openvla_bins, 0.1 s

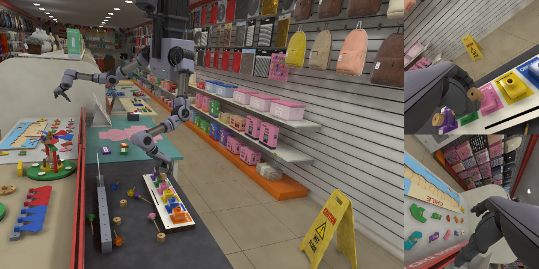R -1092 -282 2103, -6 62 78, -94 -30 16, 96, tips 15 -12 123, 26 105 124, 5 106 125, -16 106 122, -40 102 103. L -203 213 1409, -8 96 28, -88 6 -46, 26, tips 15 -25 124, 22 -67 125, 5 -66 125, -12 -43 55, -28 -40 51. Base. Camera 745, 8 -96 -28

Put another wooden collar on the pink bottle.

128 128 128 128 128 128 255 128 128 128 128 128 128 128 128 128 128 128 128 128 128 128 129 130 128 128 125 127 28 128 128 128 128 128 128 128 128 128 128 128 128 128 128 128 128 128 128
